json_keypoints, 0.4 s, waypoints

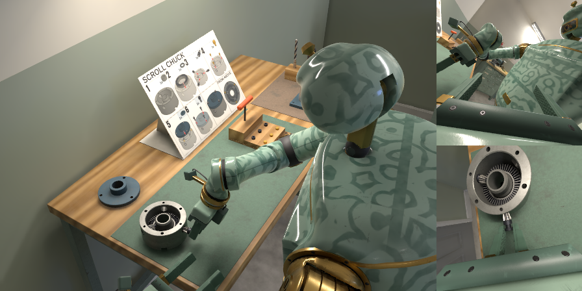R 406 -67 48, 34 17 -93, -5 -98 -19, 17. L 300 109 175, -41 -89 21, -75 46 47, 110. Base. Camera 51 568 897, 32 -72 -62, -92 -39 -2
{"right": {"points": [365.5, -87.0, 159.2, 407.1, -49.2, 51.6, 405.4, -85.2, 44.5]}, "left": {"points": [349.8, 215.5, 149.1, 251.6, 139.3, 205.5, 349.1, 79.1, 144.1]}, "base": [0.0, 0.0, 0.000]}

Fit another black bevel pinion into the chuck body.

{"right": {"points": [384.7, -87.9, 159.0, 426.1, -58.1, 49.9, 425.2, -77.7, 46.0]}, "base": [0.0, -0.1, 0.000]}
